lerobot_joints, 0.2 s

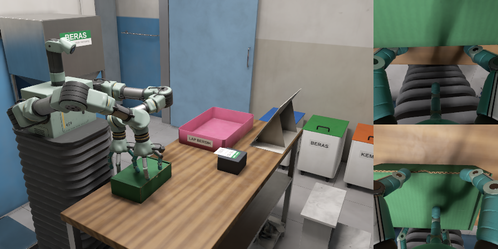R joints 116 6 -129 94 -87 61 -1, 516 -8 948, 13 4 -99, -48 -87 -10, 91, tips 0 -54 147, 45 26 147, -47 28 146. L joints 90 19 -100 129 -131 94 24, 344 16 902, 7 -10 -99, 50 -86 12, 101, tips 0 59 147, 51 -28 147, -50 -29 147. Torso joints 361. Base. Camera 1236 -998 1664, -44 81 -38, 88 48 1
{"right_j1.pos": 115.8, "right_j2.pos": 6.1, "right_j3.pos": -128.8, "right_j4.pos": 94.5, "right_j5.pos": -86.5, "right_j6.pos": 60.5, "right_j7.pos": -1.4, "right_grip.pos": 64, "right_thumb_x.pos": 0.0, "right_thumb_y.pos": -53.6, "right_thumb_z.pos": 146.9, "right_index_x.pos": 45.0, "right_index_y.pos": 25.9, "right_index_z.pos": 147.5, "right_middle_x.pos": -47.3, "right_middle_y.pos": 28.2, "right_middle_z.pos": 145.9, "left_j1.pos": 90.0, "left_j2.pos": 18.8, "left_j3.pos": -100.3, "left_j4.pos": 129.3, "left_j5.pos": -130.8, "left_j6.pos": 93.6, "left_j7.pos": 24.4, "left_grip.pos": 71, "left_thumb_x.pos": 0.0, "left_thumb_y.pos": 58.5, "left_thumb_z.pos": 146.8, "left_index_x.pos": 51.1, "left_index_y.pos": -28.0, "left_index_z.pos": 146.7, "left_middle_x.pos": -50.4, "left_middle_y.pos": -29.1, "left_middle_z.pos": 146.7, "t1.pos": 361.0, "forward.pos": 0.0, "left.pos": 0.0, "turn_left.pos": 0.0}

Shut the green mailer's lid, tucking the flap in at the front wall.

{"right_j1.pos": 115.7, "right_j2.pos": 6.0, "right_j3.pos": -129.4, "right_j4.pos": 95.2, "right_j5.pos": -88.2, "right_j6.pos": 59.0, "right_j7.pos": 0.7, "right_grip.pos": 71, "right_thumb_x.pos": 0.0, "right_thumb_y.pos": -57.7, "right_thumb_z.pos": 146.8, "right_index_x.pos": 50.6, "right_index_y.pos": 28.7, "right_index_z.pos": 147.1, "right_middle_x.pos": -51.8, "right_middle_y.pos": 29.7, "right_middle_z.pos": 146.9, "left_j1.pos": 90.0, "left_j2.pos": 18.8, "left_j3.pos": -100.3, "left_j4.pos": 129.2, "left_j5.pos": -130.7, "left_j6.pos": 93.5, "left_j7.pos": 24.3, "left_grip.pos": 71, "left_thumb_x.pos": 0.0, "left_thumb_y.pos": 58.9, "left_thumb_z.pos": 146.3, "left_index_x.pos": 50.8, "left_index_y.pos": -28.6, "left_index_z.pos": 146.5, "left_middle_x.pos": -50.3, "left_middle_y.pos": -28.5, "left_middle_z.pos": 146.3, "t1.pos": 360.8, "forward.pos": 0.2, "left.pos": 0.0, "turn_left.pos": 0.0}
